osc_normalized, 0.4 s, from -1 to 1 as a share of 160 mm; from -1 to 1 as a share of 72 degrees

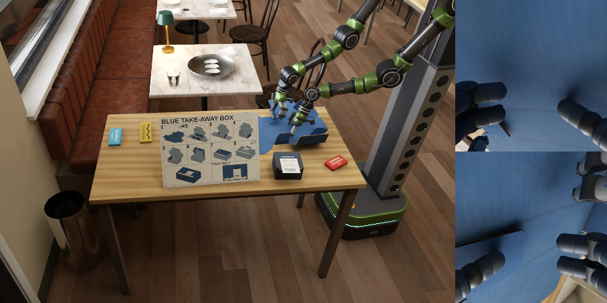R 636 -49 30, 26 62 -74, -18 78 60, 44, tips 0 -32 129, 12 30 130, -12 30 131. L 592 28 14, 21 -39 -90, 43 86 -27, 44, tips 0 32 130, 12 -29 130, -12 -30 130. Base. Camera 1265 1472 1173, -18 -74 -65, -98 21 3

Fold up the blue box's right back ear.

[0.011, -0.278, 0.225, -0.136, 0.003, -0.046, 0.23, 0.000, 0.000, 0.000, 0.000, 0.000, 0.000, 0.000, 0.000, 0.000, 0.002, 0.002, -0.002, 0.000, 0.000, 0.000, 0.07, 0.000, 0.000, 0.000, 0.000, 0.000, 0.000, 0.000, 0.000, 0.000, 0.000, 0.000, 0.000]
